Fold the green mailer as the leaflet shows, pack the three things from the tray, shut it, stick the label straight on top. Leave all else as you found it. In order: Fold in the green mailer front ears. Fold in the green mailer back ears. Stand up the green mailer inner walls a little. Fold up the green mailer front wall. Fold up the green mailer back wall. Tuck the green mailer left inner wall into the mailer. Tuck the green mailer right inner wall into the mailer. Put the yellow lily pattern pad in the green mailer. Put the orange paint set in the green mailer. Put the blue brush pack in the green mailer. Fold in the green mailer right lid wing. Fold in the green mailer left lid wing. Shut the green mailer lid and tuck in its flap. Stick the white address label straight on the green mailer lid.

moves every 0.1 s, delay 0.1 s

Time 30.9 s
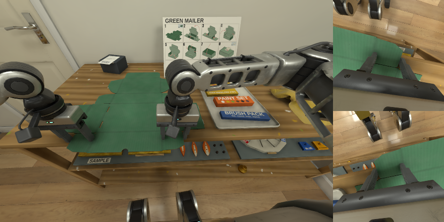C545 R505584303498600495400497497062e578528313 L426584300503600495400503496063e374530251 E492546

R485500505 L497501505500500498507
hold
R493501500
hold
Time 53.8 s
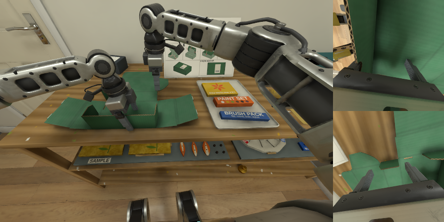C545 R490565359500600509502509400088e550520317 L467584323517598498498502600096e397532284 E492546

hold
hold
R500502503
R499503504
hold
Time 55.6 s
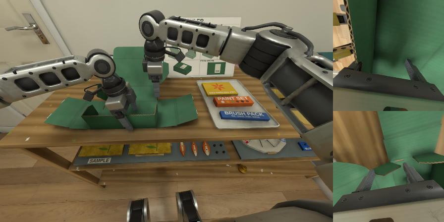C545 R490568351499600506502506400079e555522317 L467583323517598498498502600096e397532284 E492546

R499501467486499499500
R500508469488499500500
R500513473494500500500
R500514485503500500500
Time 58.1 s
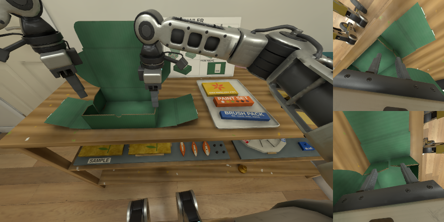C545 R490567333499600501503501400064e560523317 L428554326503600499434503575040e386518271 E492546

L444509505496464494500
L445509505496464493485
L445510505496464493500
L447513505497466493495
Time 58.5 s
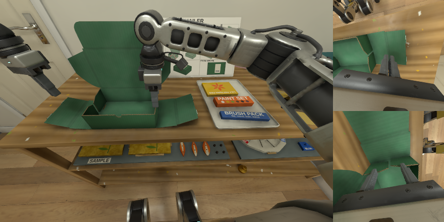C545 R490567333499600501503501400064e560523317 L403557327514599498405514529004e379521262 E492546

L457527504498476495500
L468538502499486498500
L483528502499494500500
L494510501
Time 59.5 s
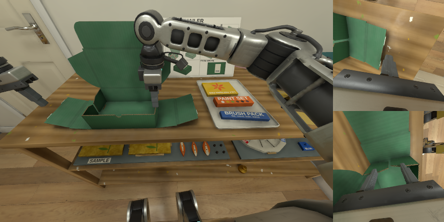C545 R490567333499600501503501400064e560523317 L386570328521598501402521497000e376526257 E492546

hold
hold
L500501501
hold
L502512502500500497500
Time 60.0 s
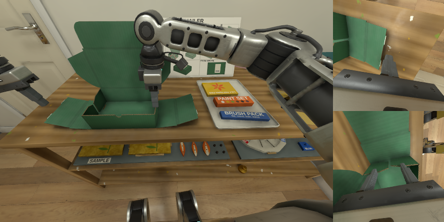C545 R490567333499600501503501400064e560523317 L386570329521598501402521497000e377526257 E492546

L506531502500500491500e500510498
L511535502500500485500e499512499
L517519502501500480500
L521496502501500481500
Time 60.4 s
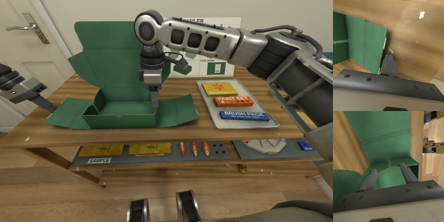C545 R490567333499600501503501400064e560523317 L390580329536593501407536497000e376529257 E492546

L522474502500500485500
L526464502500501489510
L528463502500500492508
L529469501500500496517
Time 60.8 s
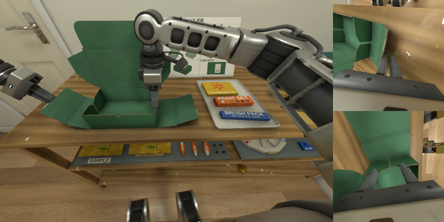C545 R490567333499600501503501400064e560523317 L400569330555583502417555498010e377530257 E492546

L530478501500500500500
L530488502499500502540
L529499502499500502532
L529509502500500501537e501500502
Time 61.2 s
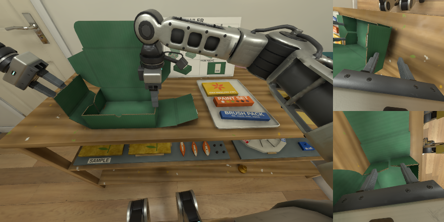C545 R490567333499600501503501400064e560523317 L413560330555583502417555498059e377528258 E492546

L530517502e502501504
L529517501499501499483
L526510501499500497500
L524505502500500496477
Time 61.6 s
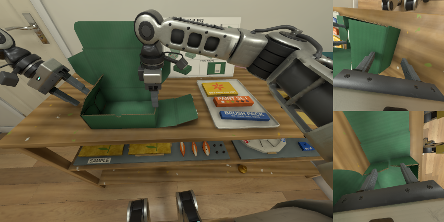C545 R489567333499600501503501400064e560523317 L425565330556583501417556498070e378528260 E492546

L526501502500500496500
L520504502502499503493
L511506502506497516500
L502506501506496519500
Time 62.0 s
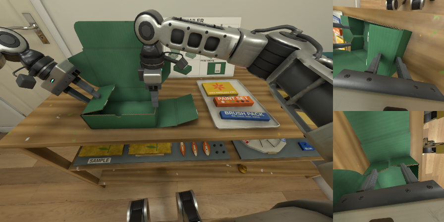C545 R490567333499600501503501400064e560523317 L434566330554584505416554498043e379529261 E492546

L501504501503498510500
hold
L501502501500500500500
hold
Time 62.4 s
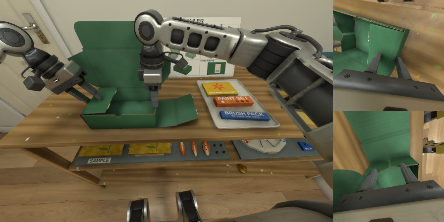C545 R489567333499600501503501400064e560523317 L434566330542590510409542498043e379527262 E492546

hold
L502507502503499508500
L503512503508497518500
L503515504510497521500
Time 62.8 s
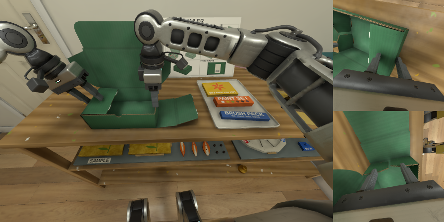C545 R490567333499600501503501400064e560523317 L434567330533593514406534498043e379526262 E492546

L503518506510498520496e505493508
Re501502500 L501521508512498518500
L501523509513499514493
L500526509511500508495
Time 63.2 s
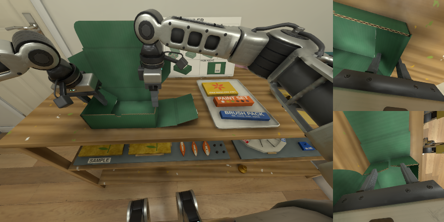C545 R490567333499600501503501400064e560522317 L434573332503595532400504497039e381523265 E492546

L500527508509500502490
L496520505506500502490
L492512502502500504464
L491507501499500505500
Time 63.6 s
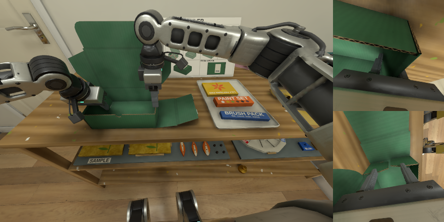C545 R490567333499600501503501400064e560522317 L433580334497590543400498498032e380526264 E492546

L489507501499500506500
L489507501
hold
L491511501
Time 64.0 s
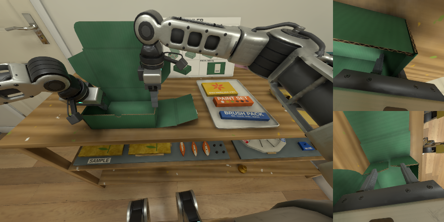C545 R489567333499600501503501400064e559522317 L432579334497590544400497499025e379526263 E492546

L492515501498498506490
L492519501498498506490
L493522500498499505490
L494522500
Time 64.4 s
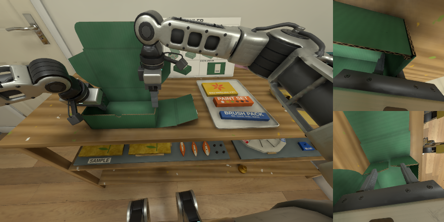C545 R489567333499600501503501400064e559522317 L431580335496590544400496498019e379527263 E492546

L495522500
hold
L496520500498499504493
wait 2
L496523500498499504506
L496527500
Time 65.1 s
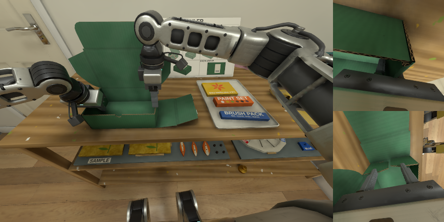C545 R489567333499600501503501400064e559522317 L431582335496590544400496499016e379527263 E492546

hold
L496525501
hold
hold
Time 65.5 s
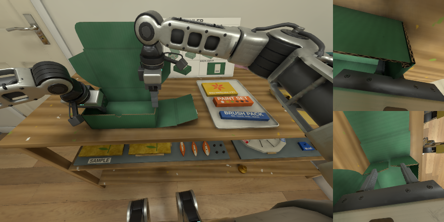C545 R489567333499600501503501400064e559522318 L431582334496591542400496499017e379528264 E492546

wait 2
L496518502500498504507
L496511502500498504508
L496504502
L496498502501498504490
L496497503502498505500
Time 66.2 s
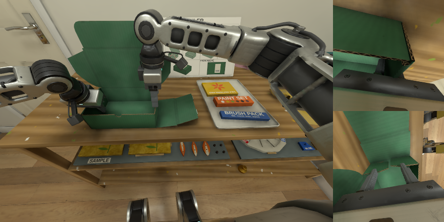C545 R489567333499600501503501400064e560522317 L431582334495591541400495499018e380527264 E492546

L496498503502499505500
L497500503502500505493
L498502503502500504494
L498505503502500504494
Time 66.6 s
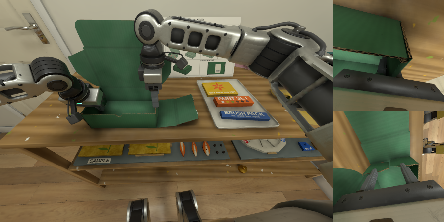C545 R490567333499600501503501400064e560522317 L430581334493591541400493498012e380527264 E492546

L498509503502499504497
L498511503502499504508
L498513502
L499518502
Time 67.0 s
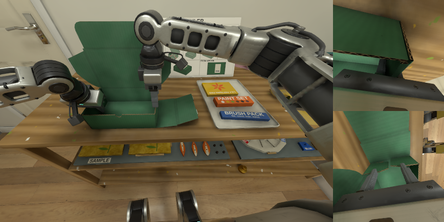C545 R489567333499600501503501400064e560522317 L430582334492591542400492499014e380527264 E492546

L499524502
L499524501
hold
hold
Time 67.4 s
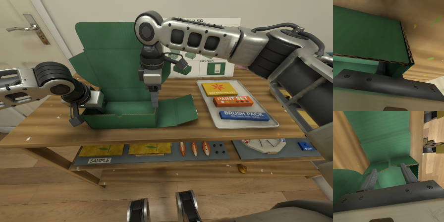C545 R489567333499600501503501400064e559522318 L430583334492590542400492498014e380528265 E492546

hold
R501496499498501499500 L499519502
R504479498498505499488e499498500 L499515502e502501504
R516474498500521500500e514487497 L499514502
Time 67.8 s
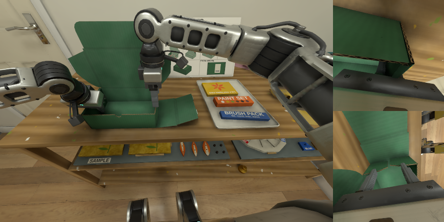C545 R490566332500600500502500400067e559521317 L430582334492591542400492498014e380528264 E492546

R530483497500537499474e529483494
R537489497500545500500
R538492497499547501485
R540496499497547503500
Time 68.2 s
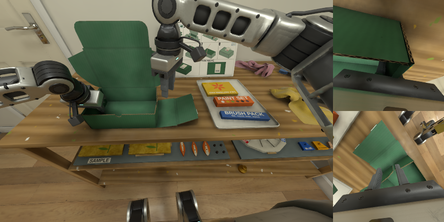C545 R503557330499600501449500414025e570517315 L430582334492591541400492498014e380527264 E492546

R542500502496546505487
R544506506495545508500
R544513507495543511492e553512471
R542527507496535510500
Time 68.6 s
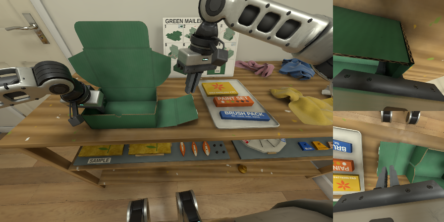C545 R522557331488599498406488467000e590519308 L430583334492591541400492498014e380527264 E492546

R536536506497525507500
R522526504498513503500
R507510502499504501500
hold
